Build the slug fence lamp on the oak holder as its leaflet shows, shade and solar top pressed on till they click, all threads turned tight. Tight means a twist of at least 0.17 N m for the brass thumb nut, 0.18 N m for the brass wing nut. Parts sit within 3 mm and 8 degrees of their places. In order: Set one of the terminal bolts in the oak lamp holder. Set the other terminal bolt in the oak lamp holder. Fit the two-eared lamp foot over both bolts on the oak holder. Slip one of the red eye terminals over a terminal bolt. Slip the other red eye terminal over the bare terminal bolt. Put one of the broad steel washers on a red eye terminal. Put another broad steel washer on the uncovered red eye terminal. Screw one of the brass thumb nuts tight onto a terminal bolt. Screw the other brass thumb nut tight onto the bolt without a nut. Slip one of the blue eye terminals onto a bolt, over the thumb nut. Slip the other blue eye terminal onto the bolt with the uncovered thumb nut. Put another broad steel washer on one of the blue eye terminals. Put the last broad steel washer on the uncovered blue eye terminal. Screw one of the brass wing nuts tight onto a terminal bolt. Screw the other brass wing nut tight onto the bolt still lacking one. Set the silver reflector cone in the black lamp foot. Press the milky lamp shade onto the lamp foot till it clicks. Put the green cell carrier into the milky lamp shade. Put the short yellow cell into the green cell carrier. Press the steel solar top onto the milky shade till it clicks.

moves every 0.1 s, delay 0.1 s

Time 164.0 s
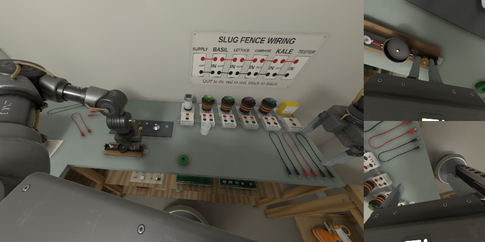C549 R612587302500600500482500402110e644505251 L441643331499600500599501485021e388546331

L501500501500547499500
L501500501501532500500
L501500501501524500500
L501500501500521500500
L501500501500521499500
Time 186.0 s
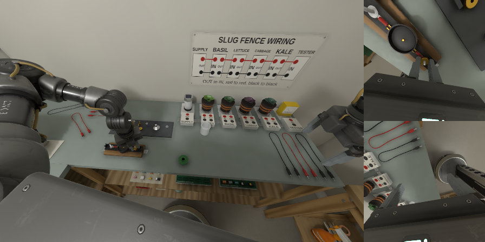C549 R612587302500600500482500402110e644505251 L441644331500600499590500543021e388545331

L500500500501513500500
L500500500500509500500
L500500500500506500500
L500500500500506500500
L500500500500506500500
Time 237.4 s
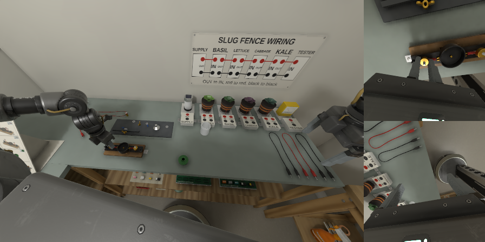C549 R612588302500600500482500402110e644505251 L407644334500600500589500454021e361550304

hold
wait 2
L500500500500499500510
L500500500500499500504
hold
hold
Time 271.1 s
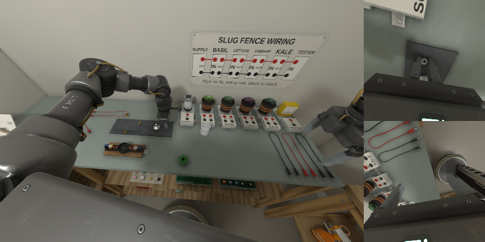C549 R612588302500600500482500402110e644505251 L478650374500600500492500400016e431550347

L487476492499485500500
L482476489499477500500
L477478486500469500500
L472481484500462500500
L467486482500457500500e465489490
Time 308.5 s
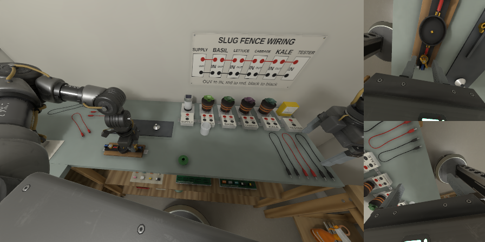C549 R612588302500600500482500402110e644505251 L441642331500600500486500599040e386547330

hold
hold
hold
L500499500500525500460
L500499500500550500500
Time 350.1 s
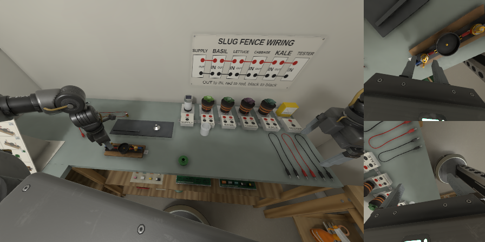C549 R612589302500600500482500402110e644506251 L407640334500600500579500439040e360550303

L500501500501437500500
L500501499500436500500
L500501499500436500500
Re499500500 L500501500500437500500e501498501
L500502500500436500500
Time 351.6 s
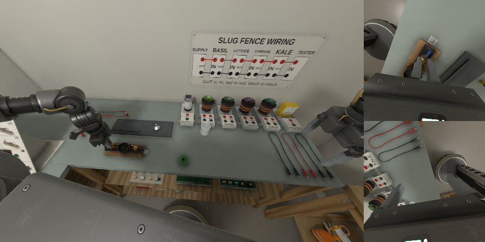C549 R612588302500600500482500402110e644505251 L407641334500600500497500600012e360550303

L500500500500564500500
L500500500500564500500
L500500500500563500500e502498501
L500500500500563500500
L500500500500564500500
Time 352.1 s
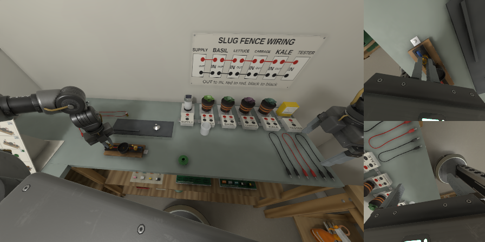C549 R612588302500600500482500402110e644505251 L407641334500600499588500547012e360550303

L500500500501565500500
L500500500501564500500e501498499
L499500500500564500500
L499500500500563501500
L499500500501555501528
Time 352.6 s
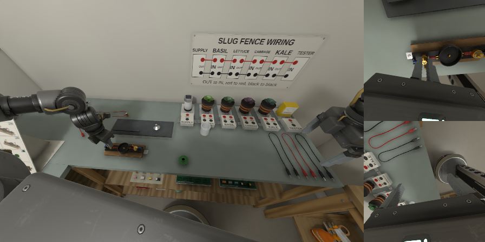C549 R612589302500600500482500402110e644505251 L407641334500600500580500440012e360550303

L499500500500514500500
L499500500500469500500
Re499500500 L500499500500443500500e501498501
L500499500500436500500
L501499500500436500500
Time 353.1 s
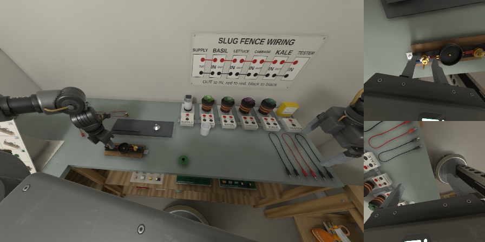C549 R612588302500600500482500402110e644505251 L407641334500600500598500478040e360550303

L500500500500436500500
Re500501500 L500500500500436500500e501499501
L500500500500436500500
L500500500500436500500
L500500499500436500500
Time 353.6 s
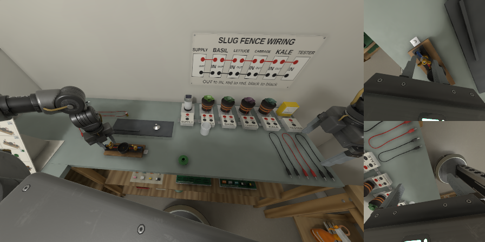C549 R612588302500600500482500402110e644505251 L407641334500600500562500578040e360550303

L500500500500436500500
Re500500500 L500500500500437500500e501498501
L500500500500437500500
L500500500500440500500
L500500500500460500500
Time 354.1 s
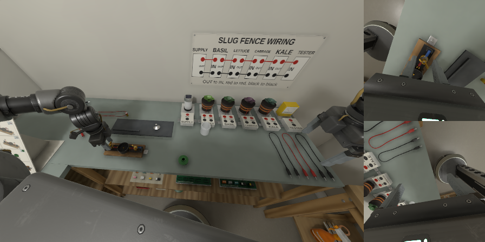C549 R612588302500600500482500402110e644505251 L407641334500600500459500591040e360550303

hold
hold
hold
L500500500500525500460
L500500499500550500500
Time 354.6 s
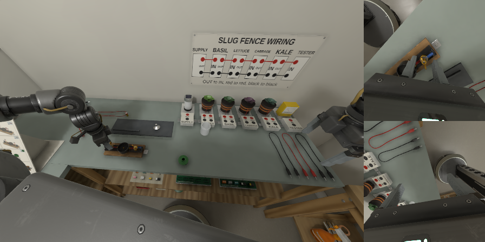C549 R612588302500600500482500402110e644505251 L407641334500600500456500590039e360550303

L500500499499562500500e501498501
L500500500500563500500
L500500500500564500500
L500500500500564500500
L500500500500564500500e501498501
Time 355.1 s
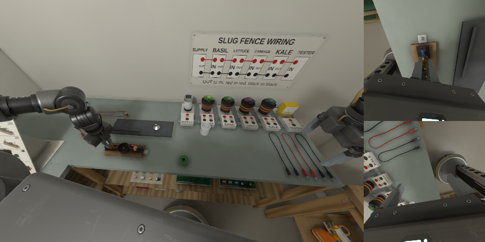C549 R612588302500600500482500402110e644505251 L407641334500600500560500580012e360551303

L500500500500564500500
L500500500500564500500
L500500500500565500500
L500500500500564500500e500498499
L500500500500564500500
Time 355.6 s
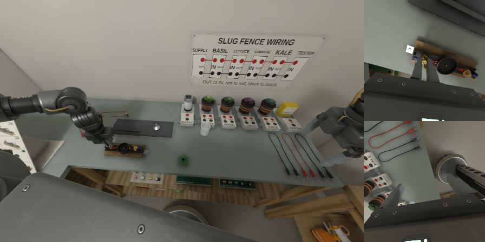C549 R612589302500600500482500402110e644505251 L407641334500600500598500482012e360550304

L500500500500564500500
L500500500500556500528
L499500500500515500500
L499499500500469500500e499498499
L500499500500443500500
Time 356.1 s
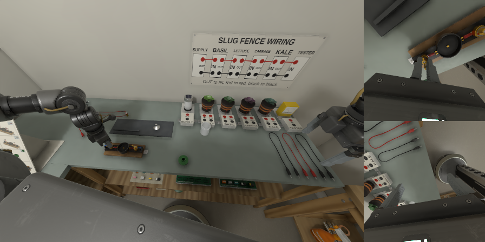C549 R612588302500600500482500402110e644505251 L407641334500600500579500439027e360550303

L501500500500436500500
L500501499500437500500
Re499500500 L500500500500436500500e500498499
L500500500500436500500
L500499500500436500500
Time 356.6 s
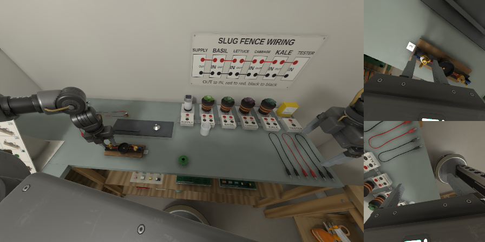C549 R612588302500600500482500402110e644505251 L407641334500600500590500544040e360550304

L500499500500436500500
L500500499500436500500
Re499500500 L500500500500437500500e500498500
Re501504500 L500500500500436500500
L500500500500437500500
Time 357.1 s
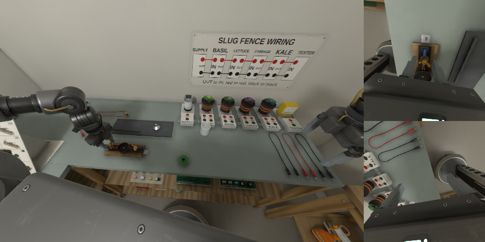C549 R612588302500600500482500402110e644505251 L407641334500600500500500600040e360550303

L500500499500444500460
L500500500500486500500
L500500500500531500500
L500500500500557500500e501498501
L500500500500564500500
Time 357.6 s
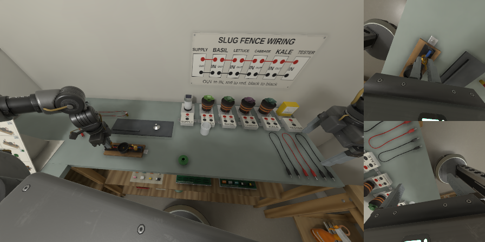C549 R612588302500600500482500402110e644505251 L407641334500600500497500600012e360550303

L500500500500564500500
L500500500500564500500
L500500500500564500500e501498501
L500500500500564500500
L500500500500564500500
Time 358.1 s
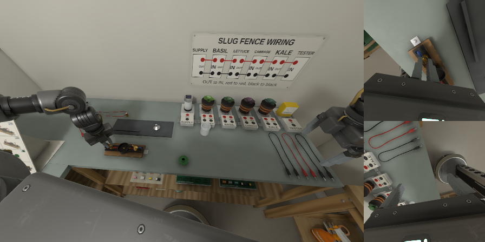C549 R612589302500600500482500402110e644506251 L407642334500600500589500546012e360551303

L500500500500564500500
L500500500500564500500e499499499
L500500500500564500500
L500500500500564500500
L500500500500556500528e500499500
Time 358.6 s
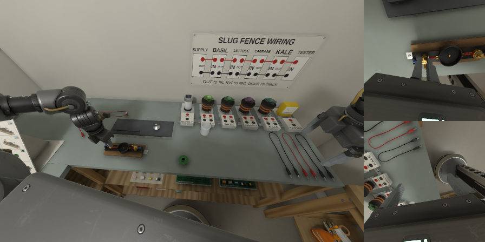C549 R612588302500600500482500402110e644505251 L407641334500600500581500441012e360550304

L499500500500515500500
L499499500500469500500
L500499500500443500500e500499499
L500500500500436500500
L500500500500436500500
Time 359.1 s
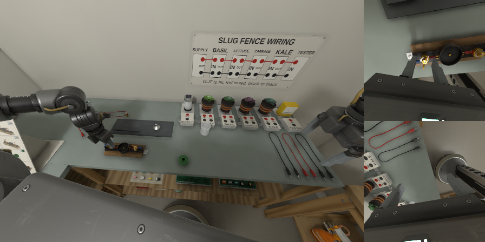C549 R612588302500600500482500402110e644505251 L407641334500600500598500478040e360550303

L500500500500436500500
Re500500499 L500500499500436500500e500498500
L500500499500436500500
L501499500500437500500
L500500500500435500500
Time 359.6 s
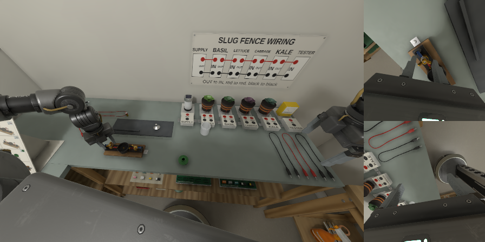C549 R612588302500600500482500402110e644505251 L407641334500600500562500578040e360550303

L500500500500436500500
Re500500500 L500500500500436500500e500499501
L500500500500437500500
L500500500500440500500
L500500499500460500500
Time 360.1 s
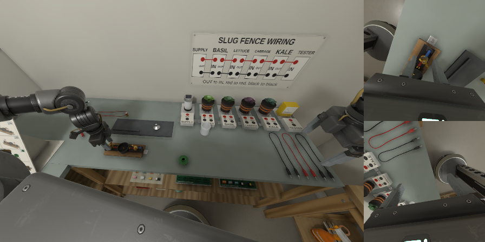C549 R612588302500600500482500402110e644505251 L407641334500600500459500591040e360550303

L500500500
L500500500500497500500
hold
hold
L500500500500525500460
L500500500500550500500
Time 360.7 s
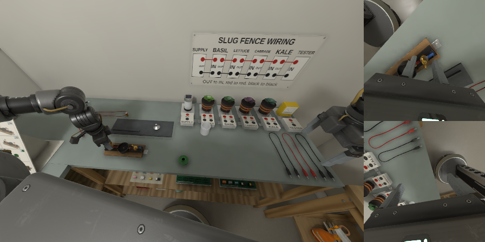C549 R612588302500600500482500402110e644505251 L407641334500600500448500586040e360551303

L500500500500562500500e500497501
L500500500500563500500
L500500500500565500500
L500500500500564501500
L500500500500563501500
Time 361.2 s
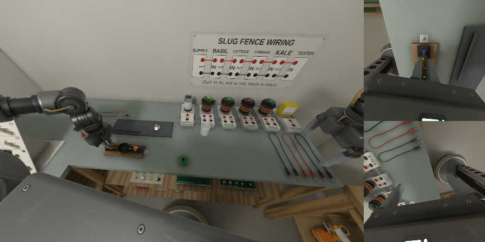C549 R612589302500600500482500402110e644506251 L407642334500600500551500586012e360551303

Re499500500 L500500500500564500500e500497501
L500500500500564500500
L500500500500564500500
L500500500500564500500
L500500500500564500500
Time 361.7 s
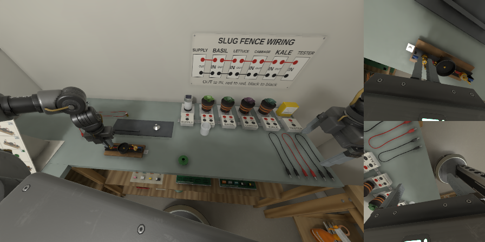C549 R612588302500600500482500402110e644505251 L407641334500600500600500493012e360550304

L499500500500564500500e500498499
L499500500500555500528
L499499500500514500500
L499499500500469500500
L500500500500443500500
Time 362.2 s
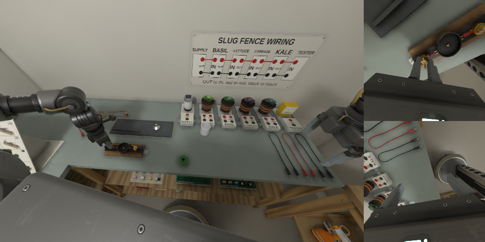C549 R612588302500600500482500402110e644505251 L407641334500600500573500432031e360550303

Re500501500 L500500500500437500500e501498501
L500500500500437500500
L501499500500436500500
L501500499500436500500
L500500499500436500500
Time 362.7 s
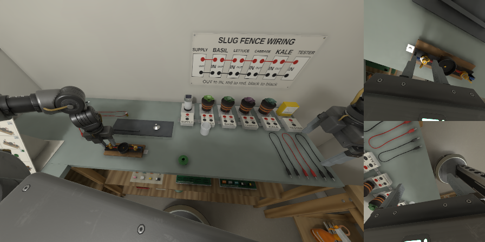C549 R612588302500600500482500402110e644505251 L407641334500600500594500534040e360550303

Re500500500 L499500500500437500500e500499501
L500500500500436500500
L500500500500436500500
L500500500500436500500
L500500500500436500500
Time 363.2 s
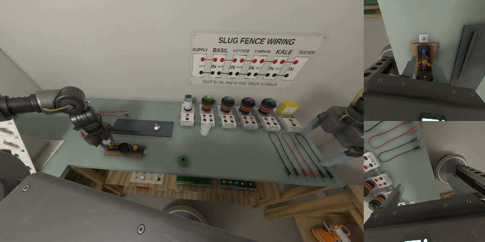C549 R612588302500600500482500402110e644505251 L407641334500600500512500599040e360550303

Re500500500 L500500500500444500460e501498501
L500500500500486500500
L500499500500532500500
L500500499499557500500
L500500500500563500500
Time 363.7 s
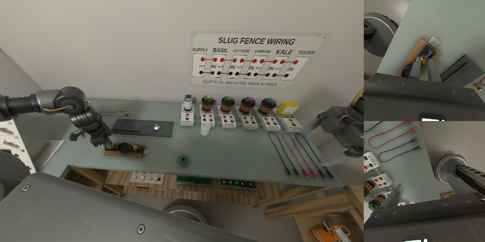C549 R612588302500600500482500402110e644505251 L407641334500600500486500599012e360550303

L500500500500564500500e500498500
L500500500500565500500
L500500500500564501500
L500500500500564500500
L500500500500564500500e499498500
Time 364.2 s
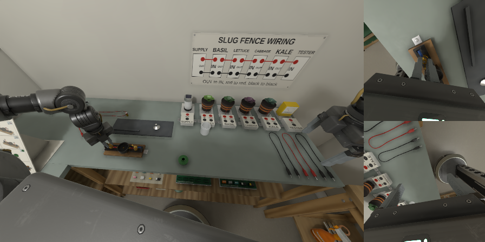C549 R612588302500600500482500402110e644505251 L407641334500600500583500556012e360550303

L500500500500564500500
L500500500501563501500
L500500500500564500500
L499500500500564500500e500498499
L499500500500556500528
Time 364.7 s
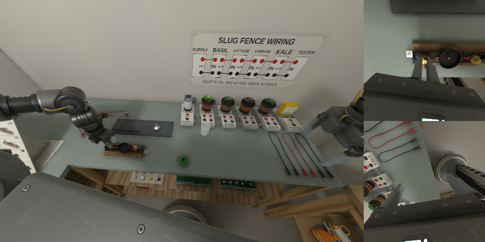C549 R612588302500600500482500402110e644505251 L407641334500600500587500450012e360550303

L499500500500515500500
L499500500500469500500
L500500500500442500500
L500499500500437501500e501498501
L500499500500436501500
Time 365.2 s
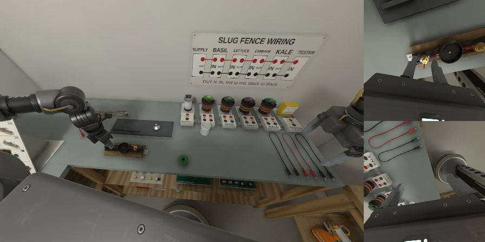C549 R612588302500600500482500402110e644505251 L407641334500600500595500468040e360550303

L501500500500436500500
L501500500500436500500
L500500500500436500500e499499499
L499500500500436500500
L500500500500436500500
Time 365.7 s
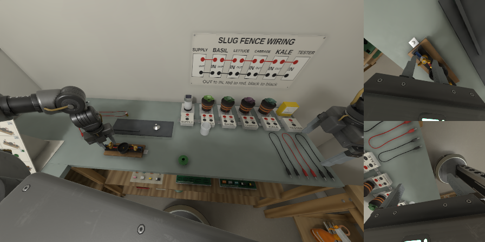C549 R612588302500600500482500402110e644505251 L407641334500600500571500571040e360550303

L500500499500436500500
Re500501500 L500500499500437500500e500499500
L500500500500436500500
L500499500500441500500
L500500500500461500500
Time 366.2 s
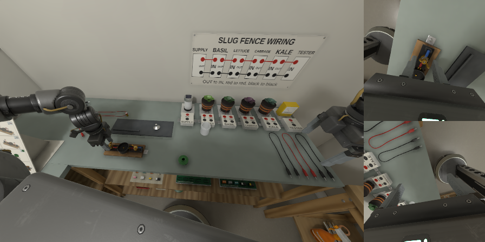C549 R612588302500600500482500402110e644505251 L407641334500600500468500595040e360550303

L500500500500483500500
hold
hold
L500500500500525500460
L500500500500550500500
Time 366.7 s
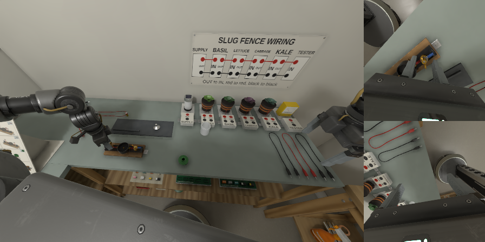C549 R612588302500600500482500402110e644505251 L407641334500600500448500585040e360550303

L500500500500563500500e501498500
L500500500500564500500
L500500500500563500500
L500500500500564500500
L500500500500564500500e500497500
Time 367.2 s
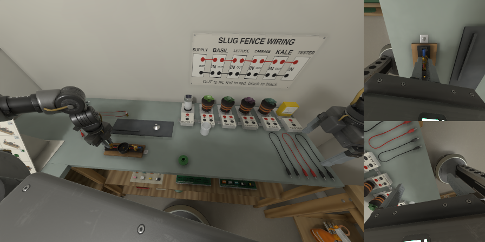C549 R612588302500600500482500402110e644505251 L407641334500600500550500586012e360550303

L500500500500564500500
L500500499500564500500
L500500499500565500500
L500500500500564500500
L500500500500563500500e499497500
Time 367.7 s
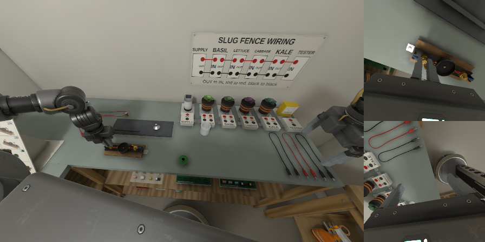C549 R612588302500600500482500402110e644505251 L407641334500600500600500492012e360550303

L499500500501564500500
L499500500501556500528
L499500500500514500500
L499499500500468500500
Re500499500 L500499500500442500500e501498502
